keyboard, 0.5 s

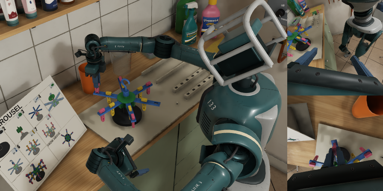R -213 917 1213, 0 100 -1, 28 1 96, 11. L -27 906 782, 53 59 61, 48 38 -79, 110. Base. Camera 1091, 0 63 78, 100 0 0

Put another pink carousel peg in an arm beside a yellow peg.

R> f20 x11
